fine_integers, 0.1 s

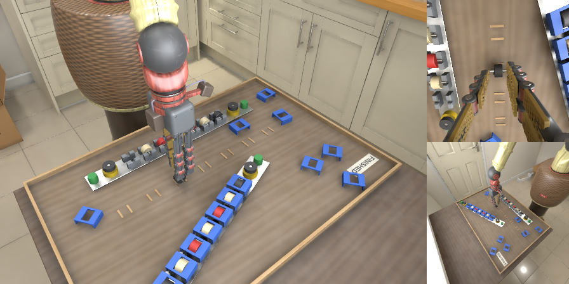R 545 -293 63, 0 1 -100, 97 -23 0, 30. Base. Camera 940 -641 599, -48 57 -67, 78 63 -2
54523,-29253,6265,-24572,-19469,-45,3005,0,0,0

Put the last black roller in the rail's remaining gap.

54502,-29289,6173,-24546,-19534,6,3005,10,1,0
